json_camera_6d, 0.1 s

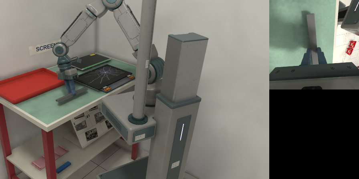R -327 12 1311, 17 95 27, 80 3 -60, 19. Base. Camera 669, 8 -89 -45
{"arm": {"position": [-0.327, 0.012, 1.311], "rotation": [0.578, -0.323, 0.749, 0.797, 0.029, -0.603], "gripper": 0.019}, "base": [0.000, 0.000, 0.000]}

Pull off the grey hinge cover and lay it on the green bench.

{"arm": {"position": [-0.328, 0.025, 1.318], "rotation": [0.578, -0.322, 0.750, 0.798, 0.033, -0.601], "gripper": 0.000}, "base": [0.000, 0.000, 0.000]}
